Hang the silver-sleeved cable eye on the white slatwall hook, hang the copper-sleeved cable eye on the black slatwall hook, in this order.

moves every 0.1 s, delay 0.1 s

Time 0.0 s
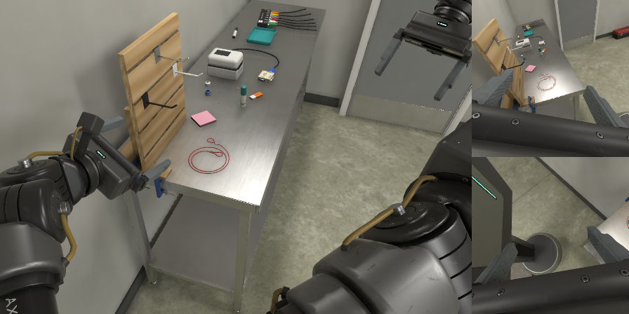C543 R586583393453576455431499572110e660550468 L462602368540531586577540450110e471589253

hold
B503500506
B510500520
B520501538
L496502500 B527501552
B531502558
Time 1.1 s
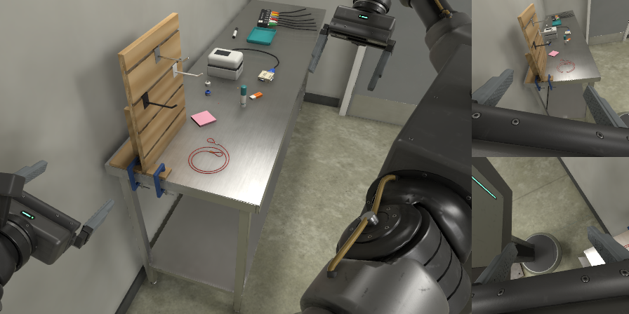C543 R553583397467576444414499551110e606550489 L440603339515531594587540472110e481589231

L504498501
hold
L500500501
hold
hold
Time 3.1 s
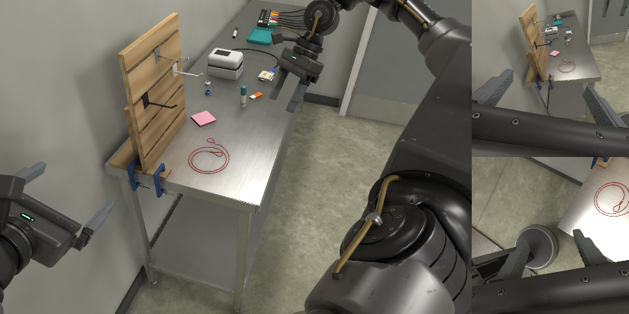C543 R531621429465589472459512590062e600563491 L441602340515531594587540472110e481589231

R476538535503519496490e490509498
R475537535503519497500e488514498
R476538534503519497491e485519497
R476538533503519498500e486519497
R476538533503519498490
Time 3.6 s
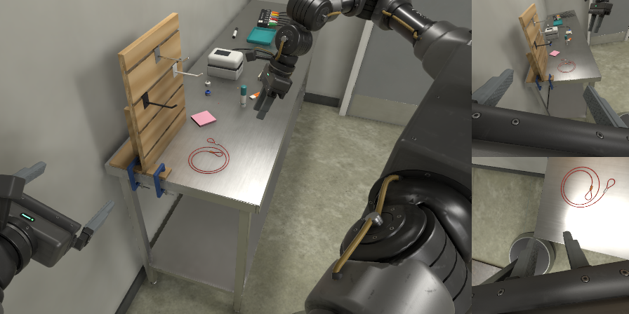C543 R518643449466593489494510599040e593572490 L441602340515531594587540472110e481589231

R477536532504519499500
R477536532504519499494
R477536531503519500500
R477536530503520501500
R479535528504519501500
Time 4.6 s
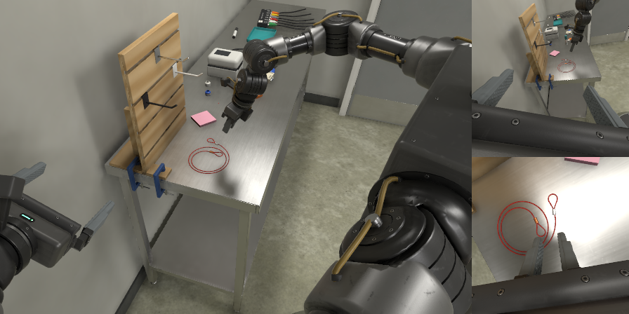C543 R497681480469593520556500583024e574595480 L441602340515531594587540472110e481590231

R485528517502507502500
R490519511
R494509505
hold
hold
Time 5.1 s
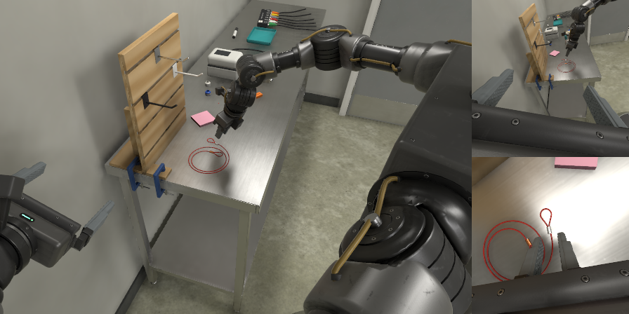C543 R493690485470592523561500579024e570601476 L441602340515531594587540472110e481590231

hold
hold
R496507502500500500495
R493514504
R491519504
R491519504
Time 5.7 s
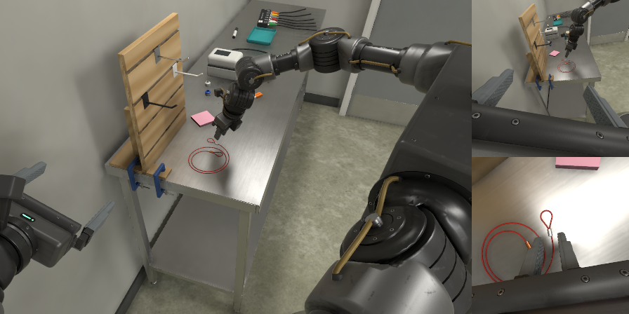C543 R491692486469592524561500579019e569603474 L442602340515531594587540472110e481590231

R493518504
R495514503
R497510502
R498508501
hold
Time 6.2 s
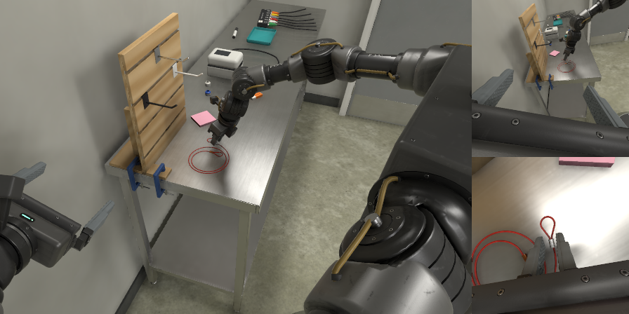C543 R488701488470592523561500579019e564608468 L441602340515531594587540472110e481590231

R500502500
hold
R501501500500500500481
hold
hold
R500501501
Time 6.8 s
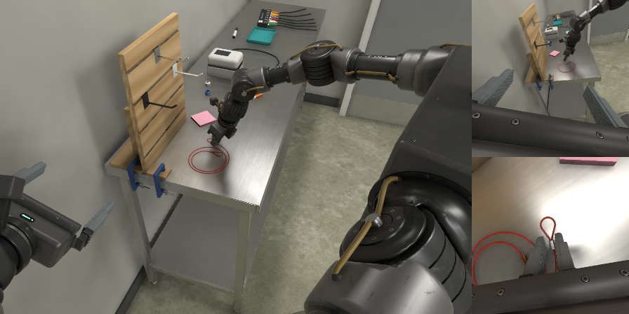C543 R488702488469592524561500579008e564609468 L441602340515531594587540472110e481590231

hold
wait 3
R501492500
R502481500
R502468498501497502500
R502461496502493504500e516473522
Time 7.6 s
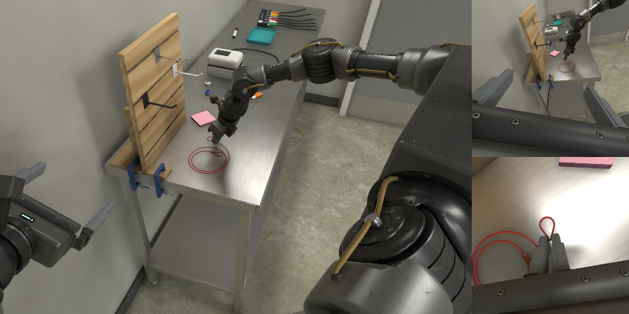C543 R488698488469592524561500579007e565607470 L441602340515531594587540472110e481590231

R502461494504489507500
R502465493506487510500
R502469492506486512500
R501469492505486513500
R501471492504486513500
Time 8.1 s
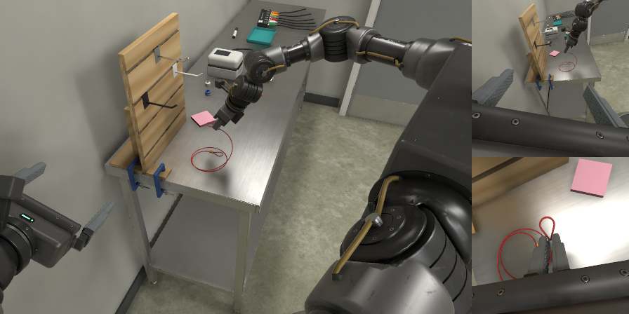C543 R489678484450583524543500590007e581595484 L441602340515531594587540472110e481589231

R501472492504486513500
R501472491504486514500
R501473491503486514500
R501474491502486514500
R501475491502486514500
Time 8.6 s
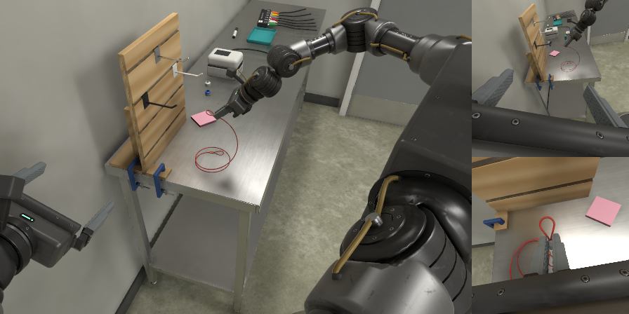C543 R489663480427567514519500598007e597593491 L441602340515531594587540472110e481589231

R502476491501486515500
R502476491500486515500
R502477491499485515500
R502479491499485515500e517505503
R502480491498486515500
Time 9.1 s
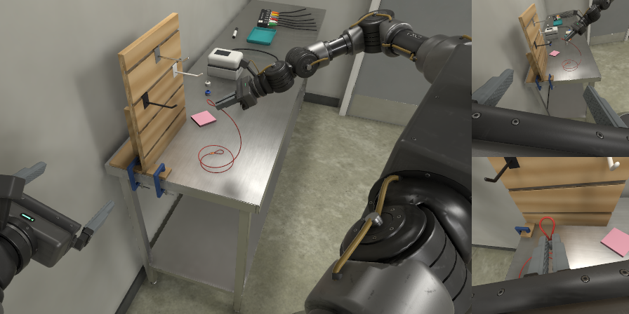C543 R490651475411546494494500600007e610596494 L441602340515531594587540472110e481589231

R502481491497486514500
R502483492496487513500
R502484492497488512500
R502487494497491509500
R500489497498493507500
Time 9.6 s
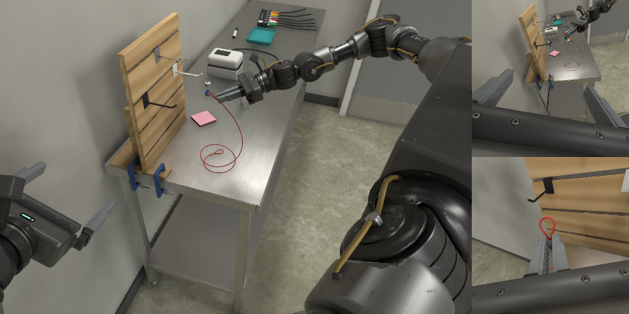C543 R491642470407524472471500596007e614599494 L441602340515531594587540472110e481589231

R500494499
R500498499
hold
hold
hold
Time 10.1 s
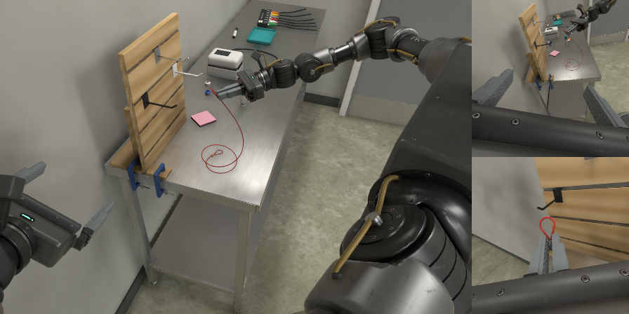C543 R491640470407520468467500594007e614600494 L441602340515531594587540472110e481589231

hold
hold
hold
hold
hold
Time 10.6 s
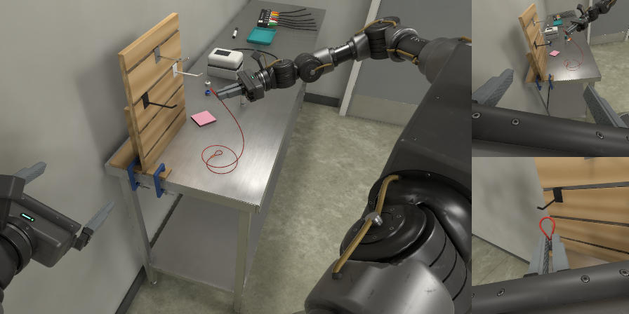C543 R491640470407520468467500594007e614600494 L441602340515531594587540472110e481589231

hold
hold
R500500500
hold
hold
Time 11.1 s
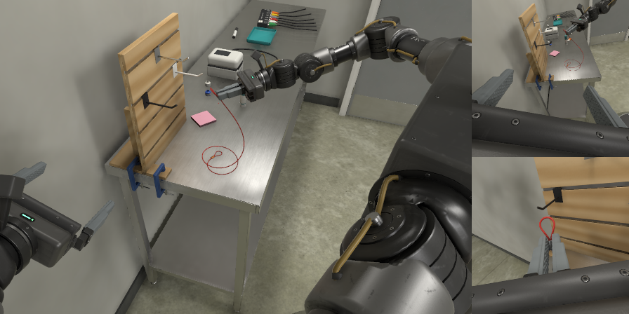C543 R491640470407520468467500594007e614600494 L441602340515531594587540472110e481589231

hold
hold
hold
hold
hold
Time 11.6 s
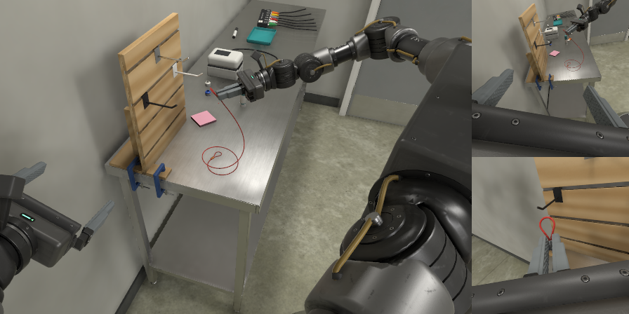C543 R491640470407520468467500594007e614600494 L441602340515531594587540472110e481589231

hold
hold
hold
hold
hold
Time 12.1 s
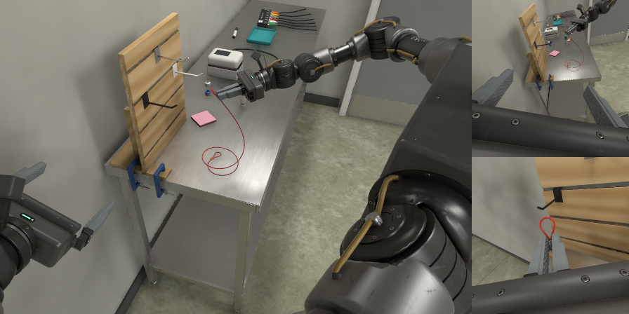C543 R491640470407520468467500594007e614600494 L441602340515531594587540472110e481589231

hold
hold
hold
hold
hold
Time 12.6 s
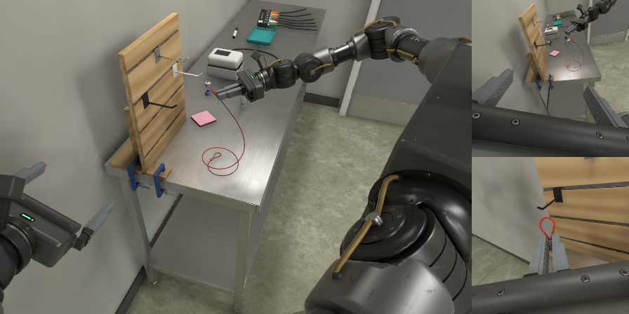C543 R491640470407520468467500594007e614600494 L441602340515531594587540472110e481589231

hold
hold
hold
hold
hold
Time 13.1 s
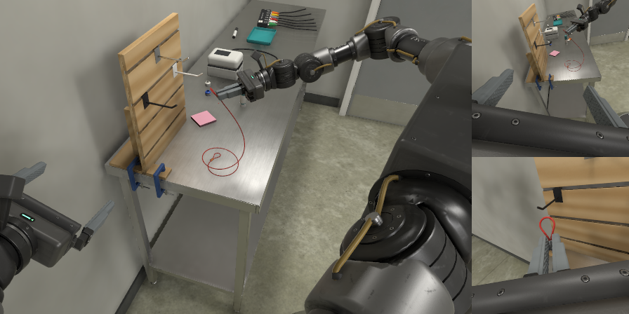C543 R491640470407520468467500594007e614600494 L441602340515531594587540472110e481589231

R503500496 L504506508499500499500
R505500491 L509513517497499499500
R508500488 L514521527494498498500
R509500486 L517526535492498497487
R510500485 L520529540491498496500
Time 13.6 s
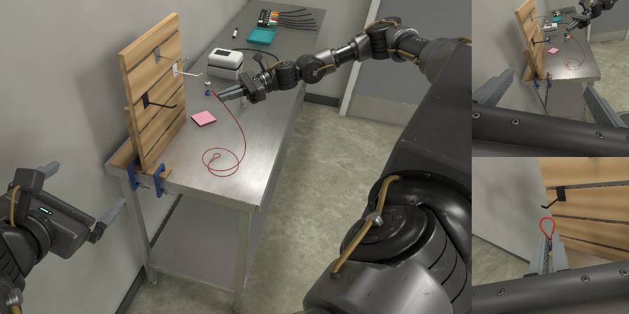C543 R493640467407520468467500594007e615600494 L445607346515535593588538472110e479593234

R510500484 L521530541491497496476
R510500484 L522531541490496496500
R510500484 L522530540491497497490
R509499486 L522530541491497497500
R507499489 L522530541491497497490
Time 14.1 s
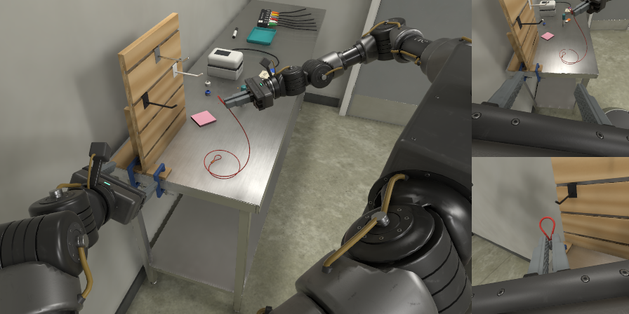C543 R498640458407520468467500594007e619601494 L457625369513550586592526471076e468607255

R504500494 L522529541491496497500
L522530541491496497490
L522530541492496497500
L522530541492496497489
L522530540491496497500
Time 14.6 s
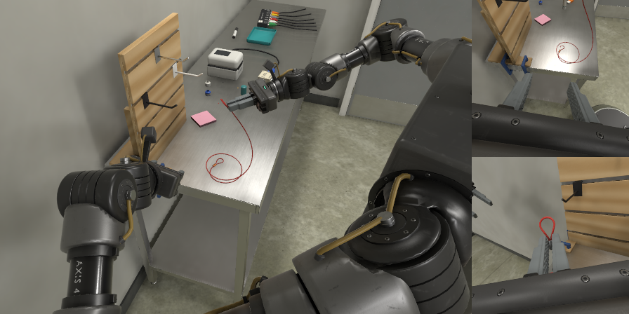C543 R499640455407520468467500594007e620601494 L469640390511562578595517474049e462617281

L521530540491496498490
L521530540491496498500
L521531540491496498490
L520531540492495498500
L521531539492495497500
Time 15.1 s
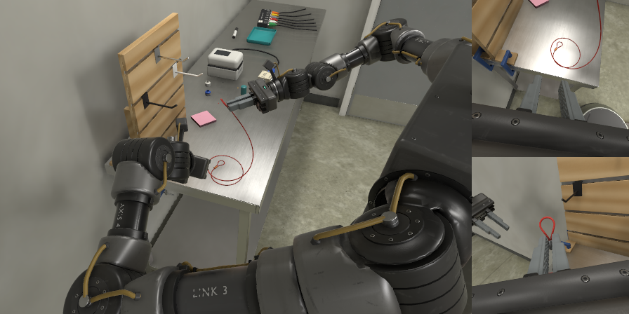C543 R499640455407520468467500594007e620601494 L480657411509573568597509478025e465623309

L520532539491495498500
L519532539490494498500
L518533538490494498500
L518534537491494498500
L516534535493495499500
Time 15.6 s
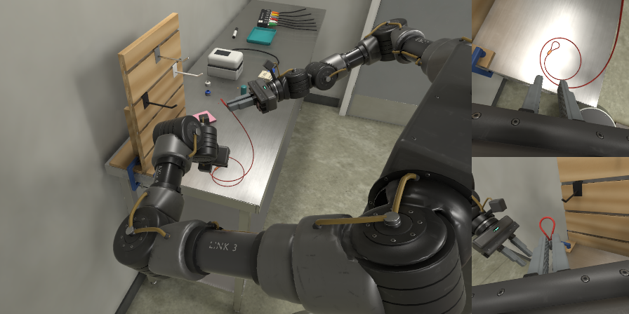C543 R499640456407520468467500594007e620601494 L491674432506583555599501487025e475625337

L513531531495497500500
L509525524
L505518516500499500500
L502509507
L500503502
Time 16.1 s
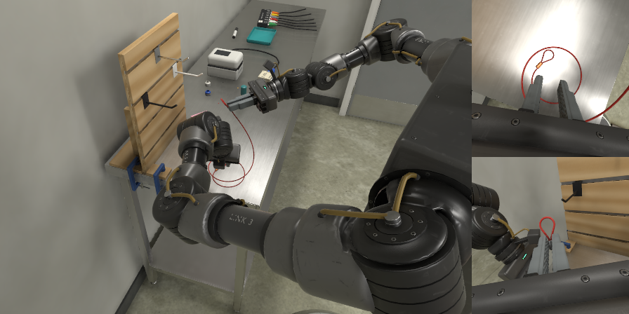C543 R500640456407520468467500594007e620601494 L497687445504587550600500491025e484627349

L500500500500500500500
hold
hold
hold
hold
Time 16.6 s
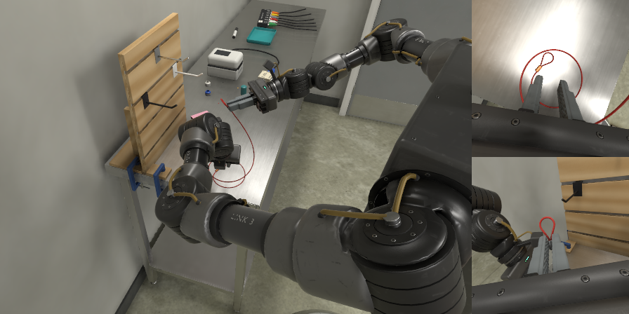C543 R500640456407520468467500594007e620601494 L497687445504587550600500491025e484627349

hold
hold
hold
hold
hold
